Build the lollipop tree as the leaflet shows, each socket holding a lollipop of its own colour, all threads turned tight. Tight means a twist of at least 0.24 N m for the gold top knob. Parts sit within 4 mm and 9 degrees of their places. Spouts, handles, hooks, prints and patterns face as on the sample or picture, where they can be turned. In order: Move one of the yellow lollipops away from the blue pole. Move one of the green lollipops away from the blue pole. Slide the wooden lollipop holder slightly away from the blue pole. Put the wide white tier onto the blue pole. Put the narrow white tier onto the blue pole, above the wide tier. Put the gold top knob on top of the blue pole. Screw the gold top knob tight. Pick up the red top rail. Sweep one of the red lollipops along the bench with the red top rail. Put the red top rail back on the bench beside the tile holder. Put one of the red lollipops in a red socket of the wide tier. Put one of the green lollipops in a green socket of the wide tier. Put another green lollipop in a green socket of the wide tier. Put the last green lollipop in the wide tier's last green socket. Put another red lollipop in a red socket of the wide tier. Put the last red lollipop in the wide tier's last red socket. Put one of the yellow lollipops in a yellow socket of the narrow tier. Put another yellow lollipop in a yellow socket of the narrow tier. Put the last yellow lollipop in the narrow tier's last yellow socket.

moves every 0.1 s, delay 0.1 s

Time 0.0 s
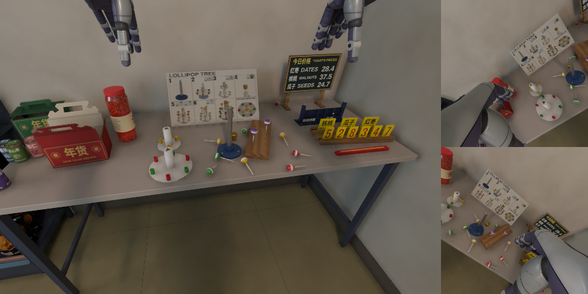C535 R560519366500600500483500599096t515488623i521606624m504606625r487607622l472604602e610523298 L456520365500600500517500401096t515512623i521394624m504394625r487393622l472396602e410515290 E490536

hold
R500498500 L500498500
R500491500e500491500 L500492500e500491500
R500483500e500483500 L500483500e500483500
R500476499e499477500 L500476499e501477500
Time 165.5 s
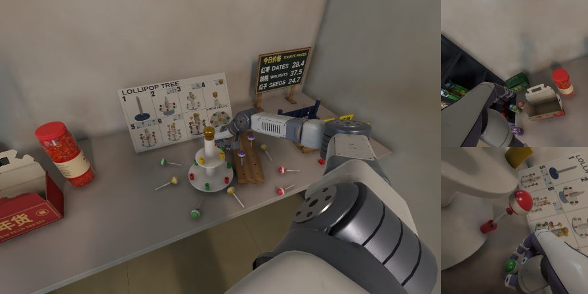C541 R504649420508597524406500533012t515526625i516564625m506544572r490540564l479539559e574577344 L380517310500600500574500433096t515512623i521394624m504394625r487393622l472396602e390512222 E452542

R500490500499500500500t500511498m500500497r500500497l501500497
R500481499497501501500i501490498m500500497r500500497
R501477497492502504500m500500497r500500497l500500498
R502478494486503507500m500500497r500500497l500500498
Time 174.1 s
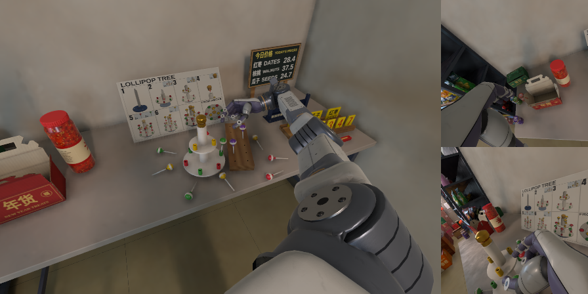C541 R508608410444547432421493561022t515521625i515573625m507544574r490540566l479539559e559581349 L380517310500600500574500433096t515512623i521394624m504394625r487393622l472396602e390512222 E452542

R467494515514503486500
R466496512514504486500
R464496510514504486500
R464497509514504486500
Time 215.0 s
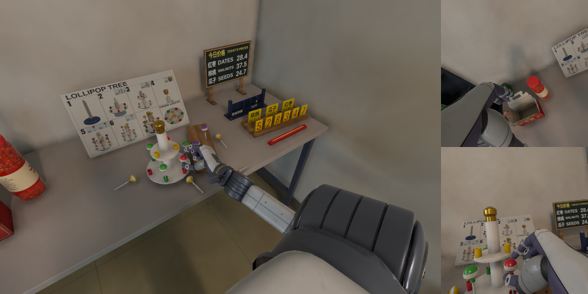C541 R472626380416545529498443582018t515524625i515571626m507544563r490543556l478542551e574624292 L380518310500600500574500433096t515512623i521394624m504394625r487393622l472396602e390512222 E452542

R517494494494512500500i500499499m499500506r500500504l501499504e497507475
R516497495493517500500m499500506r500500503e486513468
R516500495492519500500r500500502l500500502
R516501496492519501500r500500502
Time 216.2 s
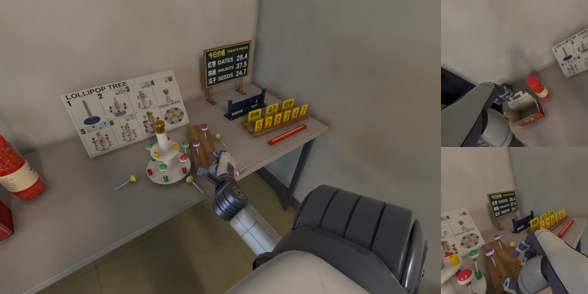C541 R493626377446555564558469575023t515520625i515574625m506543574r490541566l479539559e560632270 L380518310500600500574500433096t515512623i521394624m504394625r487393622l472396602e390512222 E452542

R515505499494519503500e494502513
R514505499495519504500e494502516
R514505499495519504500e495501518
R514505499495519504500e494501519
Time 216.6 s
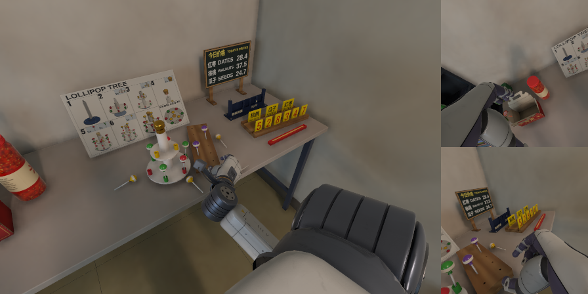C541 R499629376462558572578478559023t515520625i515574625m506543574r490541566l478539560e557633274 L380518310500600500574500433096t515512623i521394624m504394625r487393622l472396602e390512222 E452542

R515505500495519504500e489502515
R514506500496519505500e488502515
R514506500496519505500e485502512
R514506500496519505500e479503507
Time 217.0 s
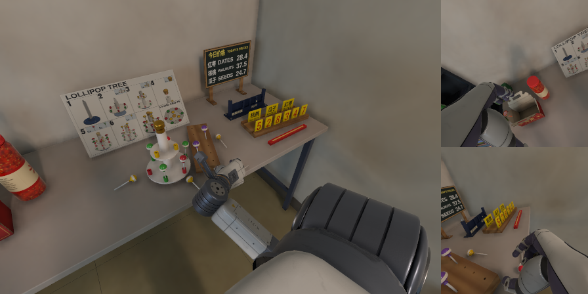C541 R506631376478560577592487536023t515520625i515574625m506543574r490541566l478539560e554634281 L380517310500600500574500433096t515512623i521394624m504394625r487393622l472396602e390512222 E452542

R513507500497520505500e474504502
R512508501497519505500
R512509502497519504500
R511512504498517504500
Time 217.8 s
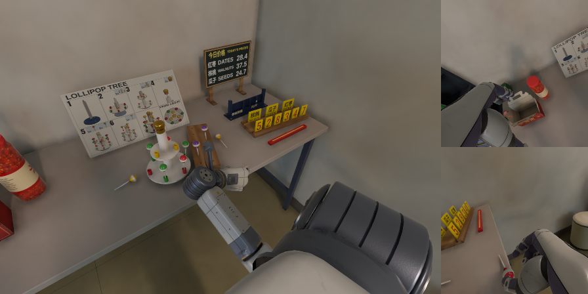C541 R516640378507564576600500491023t515520625i515574625m506543574r490541566l478539560e537636284 L380518310500600500574500433096t515512623i521394624m504394625r487393622l472396602e390512222 E452542

hold
R500508504
R500517508
R501519509e503500504
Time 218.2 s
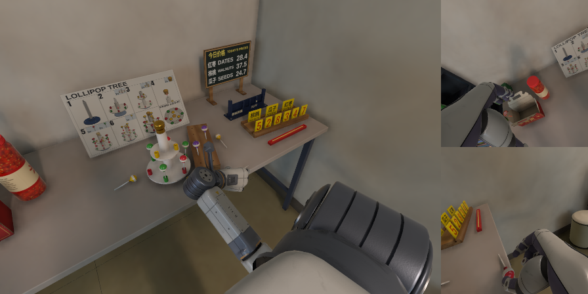C541 R516642379507564576600500490023t515520625i515574625m506543574r490541566l478539560e537636284 L380518310500600500574500433096t515512623i521394624m504394625r487393622l472396602e390512222 E452542

R501517508
R501513506
R500509504
R500505502
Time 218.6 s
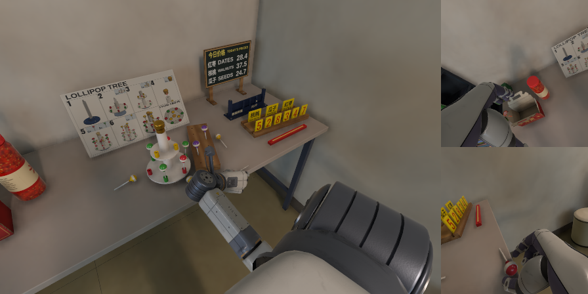C541 R516649383507564576600500490023t515520625i515574625m506543574r490541566l478539560e537635285 L380517310500600500574500433096t515512623i521394624m504394625r487393622l472396602e390512222 E452542

hold
hold
hold
Rt500506499i500496500
hold
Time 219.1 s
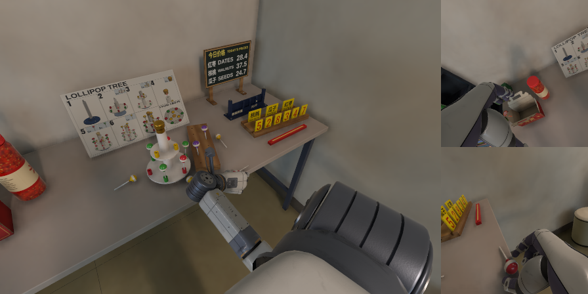C541 R516650383507564576600500491023t515521625i515574625m506543574r490541566l478539560e537635285 L380517310500600500574500433096t515512623i521394624m504394625r487393622l472396602e390512222 E452542

Rt500505500i500496500
Rt500503500i500496500
Rt500503500i500496500
Rt500504500i500496500
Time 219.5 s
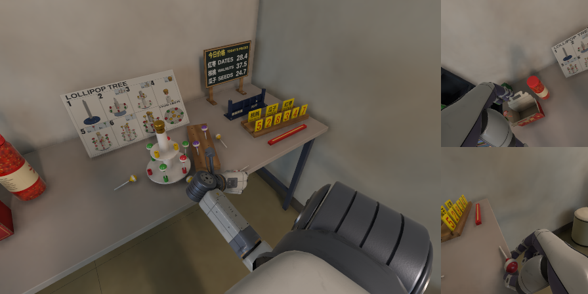C541 R516650383507564576600500491014t515527624i515569625m506543574r490541566l478539560e537635285 L380517310500600500574500433096t515512623i521394624m504394625r487393622l472396602e390512222 E452542

Ri500496500
Rt500499500i499500500
Rt500503499i500496499m500500499r500500499
Rt501508498i501492498m500500497r500500497l501500497
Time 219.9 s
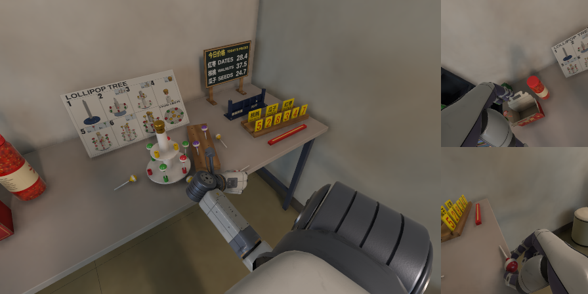C541 R516650383507564576600500491012t515528624i515567625m506543574r490541566l478539560e537635285 L380517310500600500574500433096t515512623i521394624m504394625r487393622l472396602e390512222 E452542

R500495499
R500485498t501508498i501492498m500500497r500500497
R499476495499497498500m500500497r500500497l501501497
R497473493498493495500m500500497r500500497
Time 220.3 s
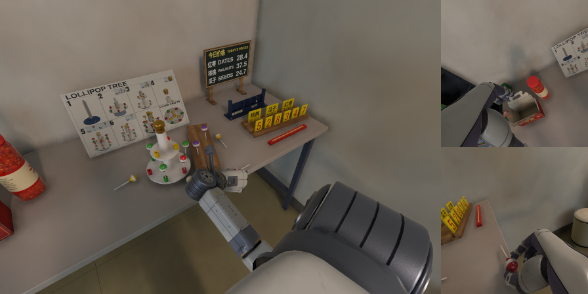C541 R516646383507564576600500491010t515529624i515566625m506543571r490541563l479539557e537635285 L380517310500600500574500433096t515512623i521394624m504394625r487393622l472396602e390512222 E452542

R496476492496489492500t500508498m500500497r500500497l500500498e514498503
R496481492495487491500m500500497r500500497l500500498e519498504
R497485494496485490500
R497487494496484489500m500500497r500501497l500501498
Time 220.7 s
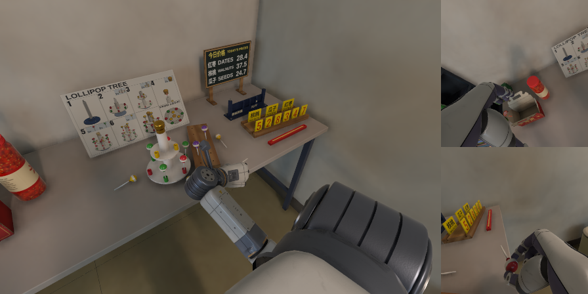C541 R515637379502568573599489508010t515530624i515566625m506543567r490540559l479539553e542635287 L380518310500600500574500433096t515512623i521394624m504394625r487393622l472396602e390512222 E452542

R496487494496484489500
R496487493496484489500
R496487493496484489500m500501498r499501499l500501499
R497487493497484489500
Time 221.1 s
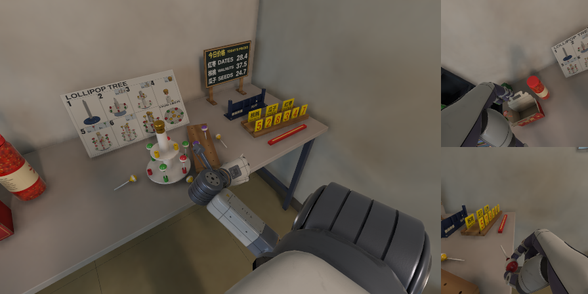C541 R513631376497573569591474531010t515530624i515566625m506543564r490541557l479540552e551634287 L380517310500600500574500433096t515512623i521394624m504394625r487393622l472396602e390512222 E452542

R497487494497484490500e526491507
R496488494497483490500
R496488493498483489500
R495488493498484489500
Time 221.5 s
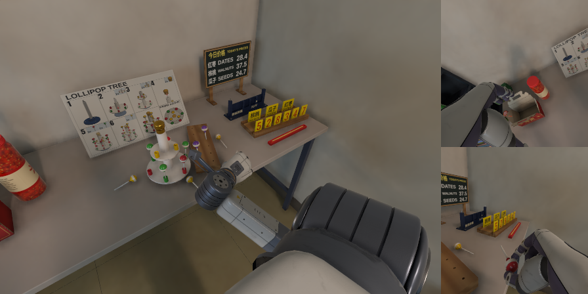C541 R511626373492576564577463553010t515530624i515566625m506544563r490542556l478541551e561630289 L380518310500600500574500433096t515512623i521394624m504394625r487393622l472396602e390512222 E452542

R494488493498484490500
R494489494498483490500
R493490494499483489500e523486512
R492490494499483489500e522485515
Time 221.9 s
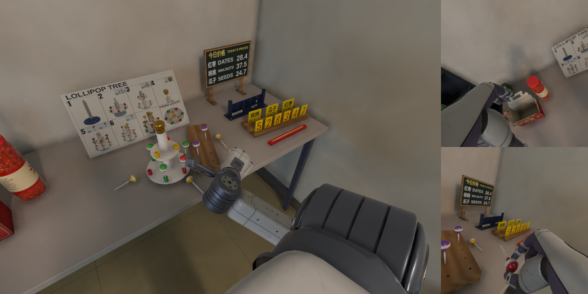C541 R509622370490580560555455570010t515530624i515566625m506544563r490542556l478541551e570626292 L380518310500600500574500433096t515512623i521394624m504394625r487393622l472396602e390512222 E452542

R491490495499483490500e519485514
R491490495499483490500e518484514
R490491495500484490500e517483515
R489492495500484490500
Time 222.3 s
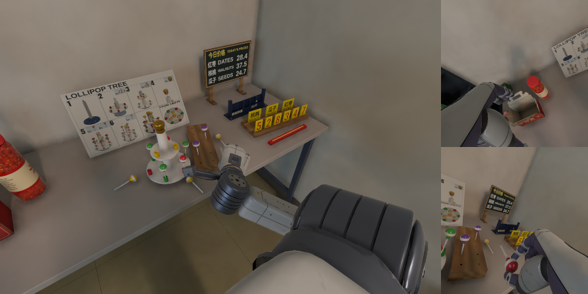C541 R505617368488582556529449581010t515530624i515566625m506544563r490542556l478541551e578620298 L380517310500600500574500433096t515512623i521394624m504394625r487393622l472396602e390512222 E452542

R488493496500483490500
R488494496500483490500
R488494496500483490500
R487495496501483490500
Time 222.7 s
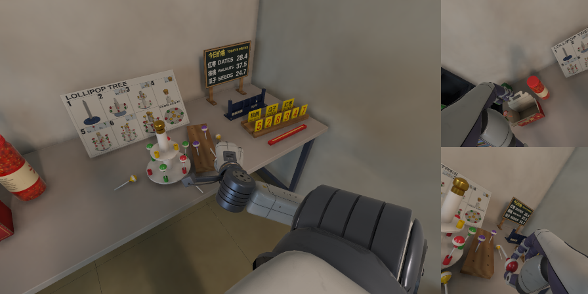C541 R500615366487584553501447585010t515530624i515566625m506544563r490542556l478541551e584613305 L380518310500600500574500433096t515512623i521394624m504394625r487393622l472396602e390512222 E452542

R487495497501483490500e511477521
R486496497501483490500e510475523
R486496498501483490500
R486497498501483490500
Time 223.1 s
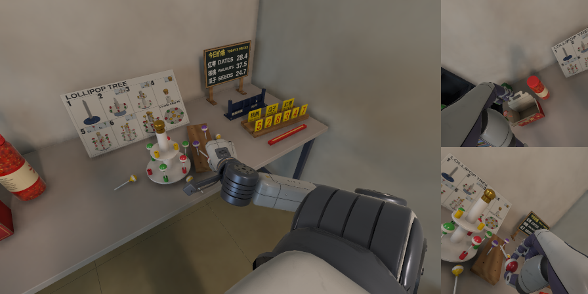C541 R494613365487585551473448581010t515530624i515566625m506544563r490542556l478541551e589603313 L380517310500600500574500433096t515512623i521394624m504394625r487393622l472396602e390512222 E452542

R486497498501483490500
R486497498502483490500
R486497498502482490500
R486498498502483490500
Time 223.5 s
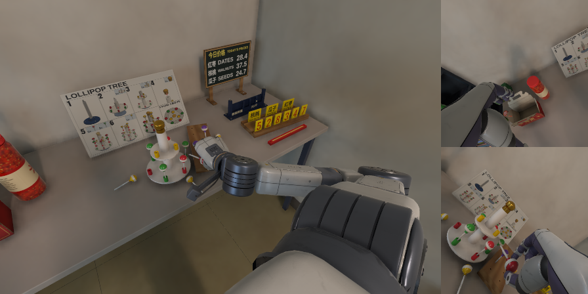C541 R488612364488586550447452570010t515530624i515566625m506544563r490542556l478541551e591593321 L380517310500600500574500433096t515512623i521394624m504394625r487393622l472396602e390512222 E452542

R486499499502483491500e500469520
R485499499502483491500
R486499499502483491500
R486499499503483490500
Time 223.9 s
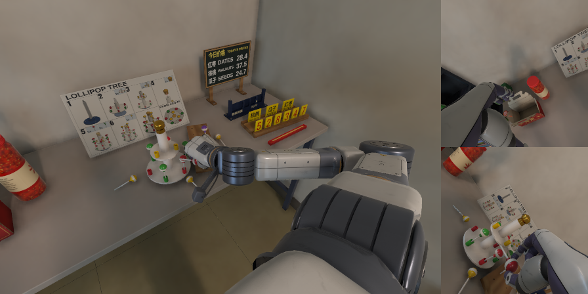C541 R482611363488586549425459552010t515530624i515566625m506544563r490542556l478541551e591581329 L380518310500600500574500433096t515512623i521394624m504394625r487393622l472396602e390512222 E452542

R486500499503483490500
R485500499503482491500
R485500499503483491500
R485500500504483491500
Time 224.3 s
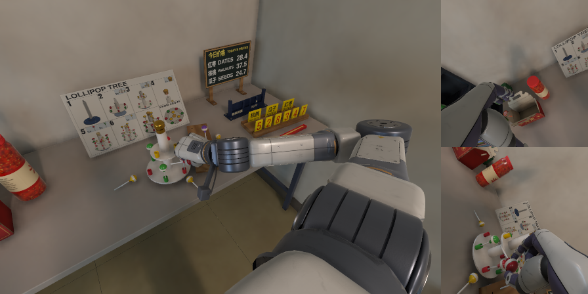C541 R476611363487586550410469530010t515530624i515566625m506544563r490542556l478541551e588572336 L380518310500600500574500433096t515512623i521394624m504394625r487393622l472396602e390512222 E452542

R485500500504483491500
R486500499504483491500
R486500499504483491500
R486500500504483491500
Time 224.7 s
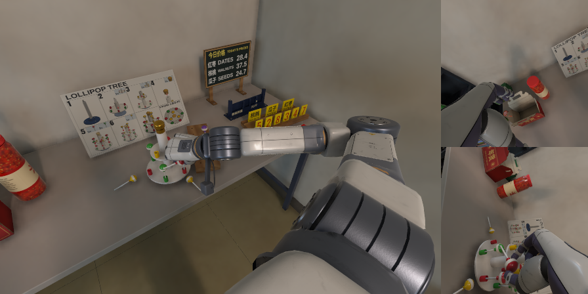C541 R470611363487584552402481506010t515530624i515566625m506544563r490542556l478541551e584572339 L380518310500600500574500433096t515512623i521394624m504394625r487393622l472396602e390512222 E452542

R485500500504483491500
R486500501505483491500
R486500501505483491500
R486500501505483491500
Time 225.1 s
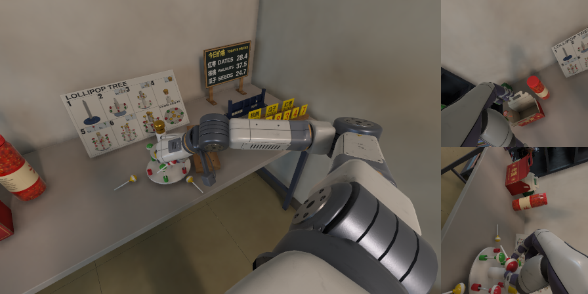C541 R464611363485583554402495481010t515530624i515566625m506544563r490542556l478541551e578575343 L380518310500600500574500433096t515512623i521394624m504394625r487393622l472396602e390512222 E452542

R486500501505483491500
R486500501506483491500
R486500502506483491500
R486500502507483491500
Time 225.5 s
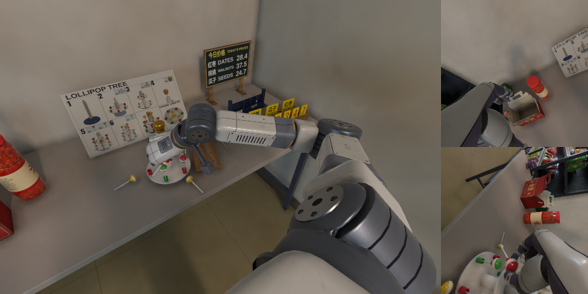C541 R458611364482581556410509458010t515530624i515566625m506544563r490542556l478541551e569579346 L380518310500600500574500433096t515512623i521394624m504394625r487393622l472396602e390512222 E452542

R486500503507483491500
R486501503507483491500
R486500504507484492500
R486500504507484492500
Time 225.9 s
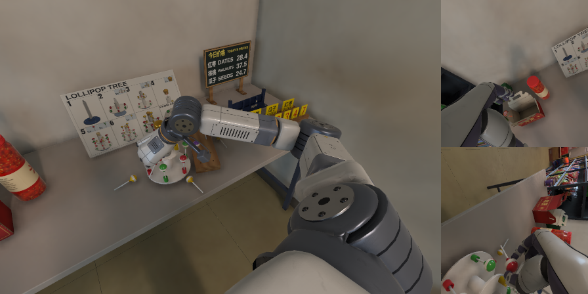C541 R452611365478578559425525439010t515530624i515566625m506544563r490542556l478541551e560581349 L380518310500600500574500433096t515512623i521394624m504394625r487393622l472396602e390512222 E452542

R487500505507484492500
R488500506507483492500
R488501507508484492500
R489500509508484492500
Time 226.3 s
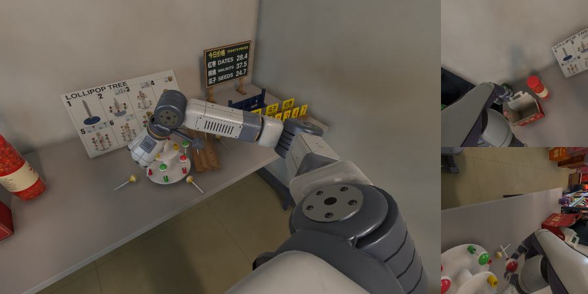C541 R447611368473575561445540427010t515530624i515566625m506544563r490542556l478541551e550582351 L380518310500600500574500433096t515512623i521394624m504394625r487393622l472396602e390512222 E452542

R490500510508484492500
R491500511509484493500
R491501511509485493500
R492502512509484492500
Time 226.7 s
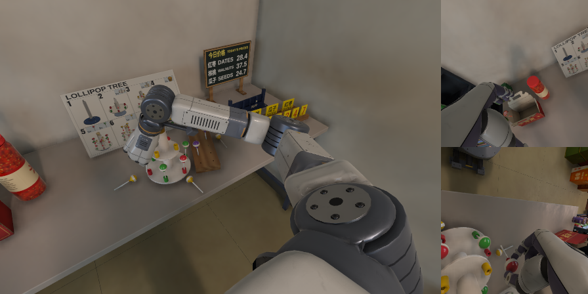C541 R442611372466570563468554422010t515530624i515566625m506544563r490542556l478541551e542581353 L380518310500600500574500433096t515512623i521394624m504394625r487393622l472396602e390512222 E452542

R490505514509485493500
R488510516508488495500
R490510513505492496500
R495505507
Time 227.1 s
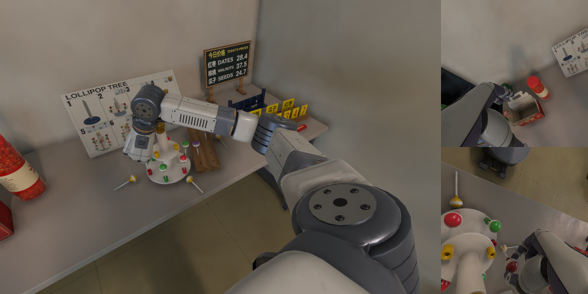C541 R438614378460566564488565425010t515530624i515566625m506544563r490542556l478541551e535580354 L380518310500600500574500433096t515512623i521394624m504394625r487393622l472396602e390512222 E452542

R499501502501499500500
hold
R501500500500500500500
R500504500
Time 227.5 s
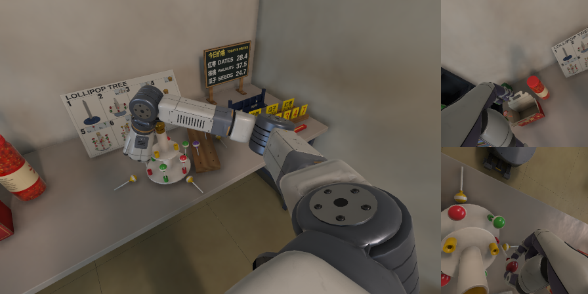C541 R437615379460566564490566426010t515530624i515566625m506544563r490542556l478541551e533580354 L380518310500600500574500433096t515512623i521394624m504394625r487393622l472396602e390512222 E452542

R499512500
R500514500
R500508500
hold
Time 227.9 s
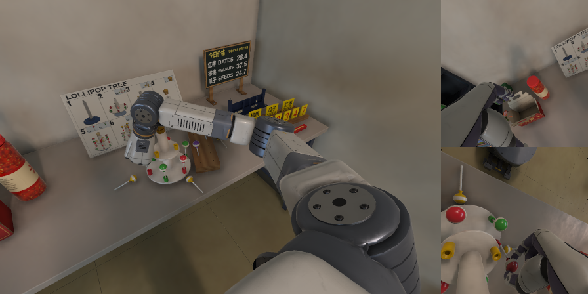C541 R437619379460566564491566426010t515530624i515566625m506544563r490542556l478541551e533581353 L380518310500600500574500433096t515512623i521394624m504394625r487393622l472396602e390512222 E452542

hold
R500502500502500499500
R500504500503500498500
R499506500503500498500
R500506500
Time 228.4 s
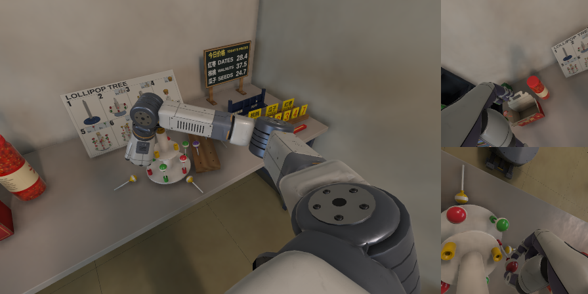C541 R437620379461565565492568427010t515530624i515566625m506544563r490542556l478541551e533582353 L380518310500600500574500433096t515512623i521394624m504394625r487393622l472396602e390512222 E452542

R500506500
R500505500
R500504500
hold
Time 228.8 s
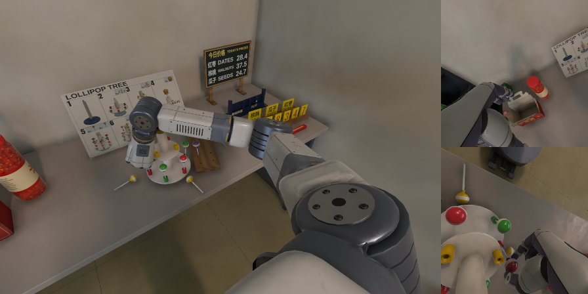C541 R437622379461564566492569428010t515530624i515566625m506544563r490542556l478541551e533582353 L380518310500600500574500433096t515512623i521394624m504394625r487393622l472396602e390512222 E452542

R500500500
hold
R500500500
R500505500t499508498m500501500r500501499l500501500
R500509500
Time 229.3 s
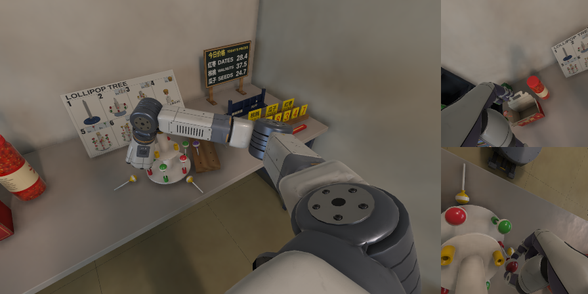C541 R437623379461564566492569428010t515530624i515566625m506544563r490542556l478541551e533583353 L380518310500600500574500433096t515512623i521394624m504394625r487393622l472396602e390512222 E452542

R501510497504500501500
R501508494508500502500
R501505494
R501501498503500501500
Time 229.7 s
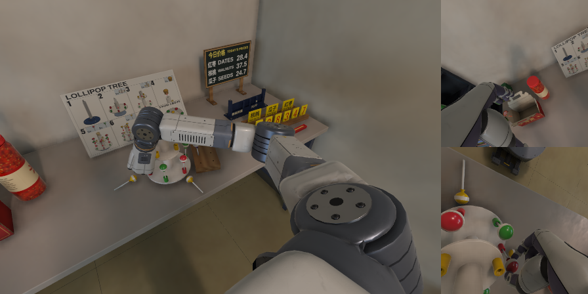C541 R437626378460559570491574433011t514529624i515566625m506545562r490543556l478542551e534584352 L380518310500600500574500433096t515512623i521394624m504394625r487393622l472396602e390512222 E452542

hold
hold
hold
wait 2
R500500499t501504499i501496499
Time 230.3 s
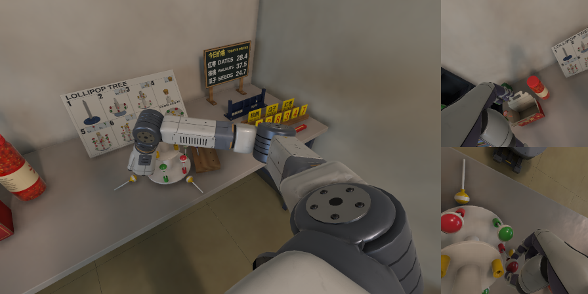C541 R437626378460558571491574434011t514529624i515566625m506545562r490543556l478542551e535585352 L380518310500600500574500433096t515512623i521394624m504394625r487393622l472396602e390512222 E452542

Rt501500500i500499500
R501499499t500498500i500502500
R501498497t500496500i500504500
R504494493t500496500i500505500
R506487489t500496500i500503500m500499502r500499502l500499501
R508475487t500497500m500498506r500499504l500499502
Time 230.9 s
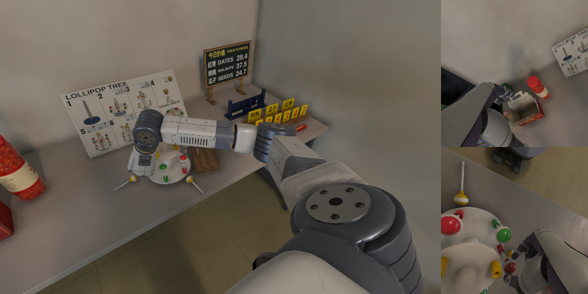C541 R438625376460558571491574434017t514525624i515570625m506545563r490543556l478542551e536584352 L380518310500600500574500433096t515512623i521394624m504394625r487393622l472396602e390512222 E452542

R509463488t501498500i500501500m500498507l501498505
R508454490m500499507r500499506l501499503
R507450491m500500505r500500504l501498504
R506448492m500501503r500501503
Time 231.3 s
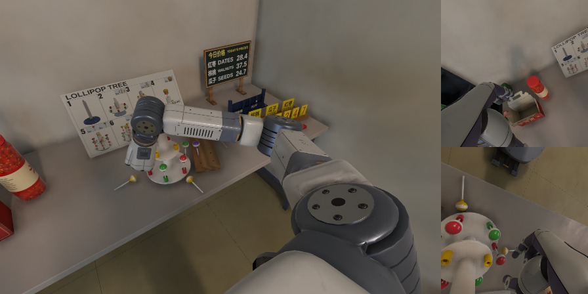C541 R441611371460558571491574434020t515522624i515572625m506543570r490541561l478540555e538580354 L380518310500600500574500433096t515512623i521394624m504394625r487393622l472396602e390512222 E452542

R506450493m500501502r500500502l501499503
R505456494
R504466496m500500501r500499501
R502480498r500499501l500500501
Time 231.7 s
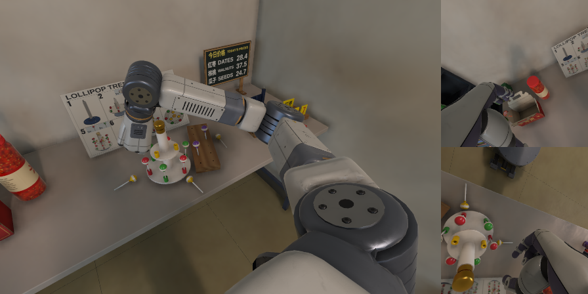C541 R444591368460558571491574434020t515522624i515572625m506544573r490541564l479539558e537572356 L380518310500600500574500433096t515512623i521394624m504394625r487393622l472396602e390512222 E452542

R500493499
Rr500500501
Rr500500501
B501500499
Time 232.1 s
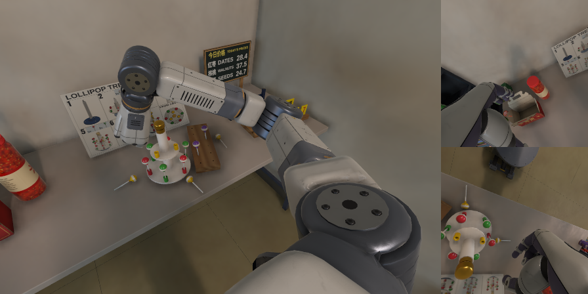C541 R444586367460558571491574434020t515522624i515572625m506543574r490540566l479539559e535570356 L380518310500600500574500433096t515512623i521394624m504394625r487393622l472396602e390512222 E452542

B505499490
B514496473
B523494455
B530494443
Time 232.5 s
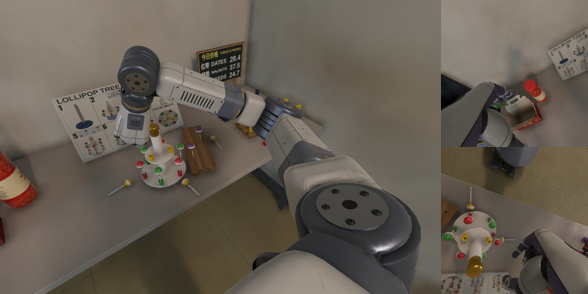C541 R444585368460558571491575434020t515522624i515572625m506543574r490540566l479539559e534570357 L380517310500600501574500433096t515512623i521394624m504394625r487393622l472396602e391512221 E452542

B532495440
B530496444
B523498457
B513499475
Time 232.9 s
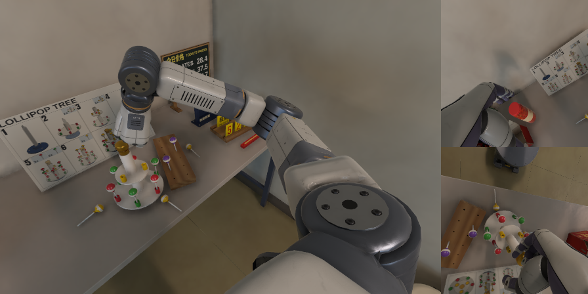C541 R445586367460558571491574434020t515522624i515572625m506543574r490540566l479539559e535570355 L380518310500600499574499433096t515512623i521394624m504394625r487393622l472396602e392512218 E452542

hold
hold
hold
hold
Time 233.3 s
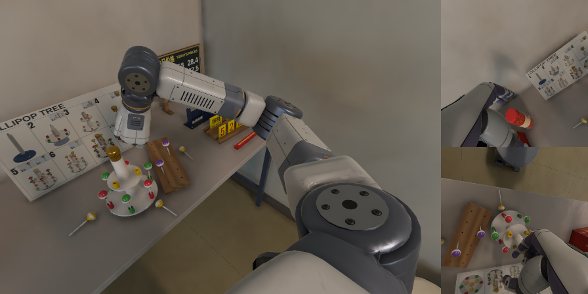C541 R444586367460558571491574434020t515522624i515572625m506543574r490540566l479539559e535570357 L380517310500600500574500433096t515512623i521394624m504394625r487393622l472396602e390512223 E452542

hold
hold
hold
hold
